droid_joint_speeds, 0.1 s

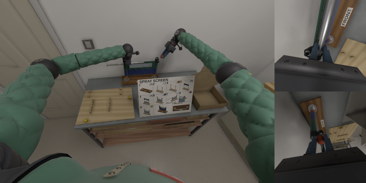R joints 77 19 -69 47 -81 87 101, 1039 -100 1105, -13 49 -86, -97 -25 0, 26. L joints 74 39 -83 90 49 -75 160, 956 212 1054, 48 12 -87, -84 -21 -50, 16. Torso joints 841. Base. Head 8 48. Camera 148 12 1598, 65 9 -75, 14 -99 0

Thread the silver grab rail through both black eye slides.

[0.00, 0.00, 0.00, 0.01, 0.00, 0.00, 0.00, 1.00, 0.00, 0.00, 0.00, 0.00, 0.00, 0.00, 0.00, 1.00, 0.000, 0.000, 0.000, 0.00, 0.00, 0.00]
